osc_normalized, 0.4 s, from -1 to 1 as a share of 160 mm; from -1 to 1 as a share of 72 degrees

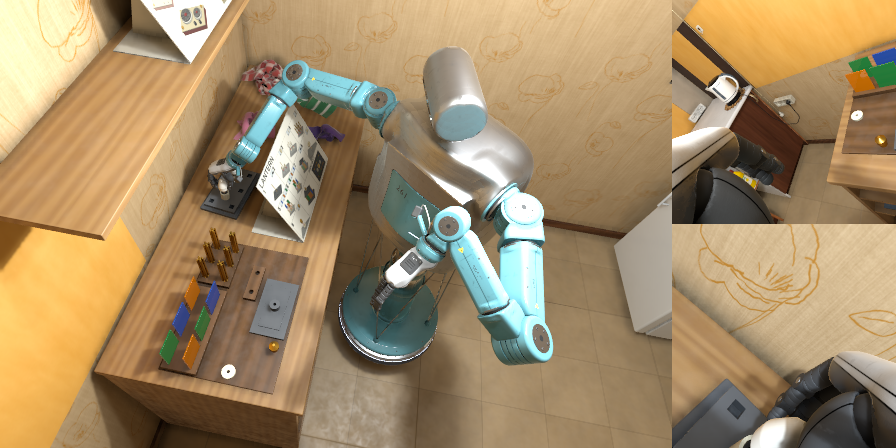R 435 -574 93, 0 1 -100, 58 -81 0, 27, tips 15 26 125, 24 68 125, 6 68 125. L 376 172 388, 0 0 -100, -100 0 0, 96, tips 15 12 123, 21 -106 124, 4 -106 125. Base. Camera 807 391 1271, -41 -41 -82, -77 63 7

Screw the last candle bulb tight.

[-0.001, -0.009, -0.006, -0.002, 0.000, -0.572, 0.76, 0.002, 0.020, -0.009, -0.001, -0.010, -0.003, 0.001, -0.006, -0.006, 0.000, 0.000, 0.000, 0.000, 0.000, 0.000, -1.00, 0.000, 0.000, 0.000, 0.000, 0.000, 0.000, 0.000, 0.000, 0.000, 0.000, 0.000, 0.000]
